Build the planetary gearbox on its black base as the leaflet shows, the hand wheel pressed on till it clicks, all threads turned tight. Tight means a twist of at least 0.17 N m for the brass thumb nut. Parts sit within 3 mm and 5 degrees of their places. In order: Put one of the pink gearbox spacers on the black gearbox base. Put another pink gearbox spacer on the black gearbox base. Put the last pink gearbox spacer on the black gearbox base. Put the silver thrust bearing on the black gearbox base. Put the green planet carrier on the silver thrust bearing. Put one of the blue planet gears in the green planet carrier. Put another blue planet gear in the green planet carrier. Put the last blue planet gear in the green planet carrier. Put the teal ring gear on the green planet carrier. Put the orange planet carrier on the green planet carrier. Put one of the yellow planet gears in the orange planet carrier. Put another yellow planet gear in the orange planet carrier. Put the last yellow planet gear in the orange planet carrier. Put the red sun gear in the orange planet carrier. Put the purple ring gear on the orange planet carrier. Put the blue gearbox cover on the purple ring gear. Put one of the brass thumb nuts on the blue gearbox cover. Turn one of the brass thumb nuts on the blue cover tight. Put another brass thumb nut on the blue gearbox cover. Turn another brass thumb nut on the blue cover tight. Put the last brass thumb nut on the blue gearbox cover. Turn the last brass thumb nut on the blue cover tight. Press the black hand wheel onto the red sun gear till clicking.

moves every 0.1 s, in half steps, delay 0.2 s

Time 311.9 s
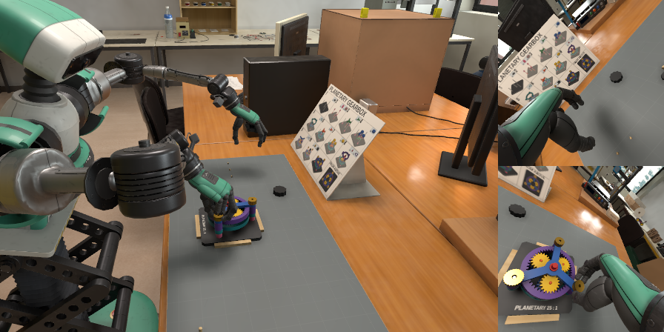C529 R482638431500600500600500491021t514528624i524564625m506564625r489543556l478542551e465565355 L501631525500600501401500512067t515494624i524412625m506413625r490460566l479461560e397574554

R499498498500388500500i500499500m500500499
R500498500500404500500e465484454
R502500499500418500500t501498501i500503501m501501500r500498505l500498504
R502498499502424499500t502505500i500499500m501497500r501497509l501498508
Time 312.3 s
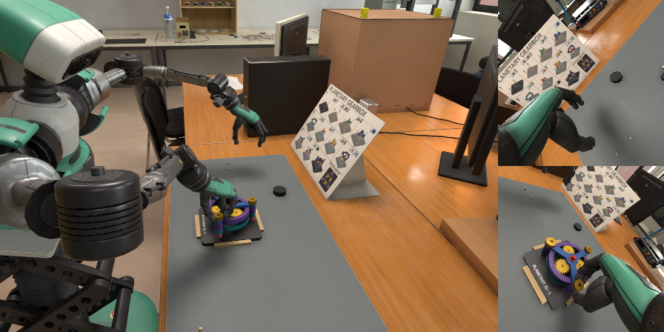C529 R482638430499600499575501566021t514529623i524565625m506565624r489543556l478542551e456564335 L501631525500600501401500512067t515494624i524412625m506413625r490460566l479461560e397575554

R502500499503428501500t502513497i499496499m500494499r500498506l501499505
R504498500503430501500t500499501i500500501m500501501e504534494
R503498501500430500500t499497501i500502501r500500502l500500502e511566495
R501498502500422500500t499497501m500503501l500500502e518588506
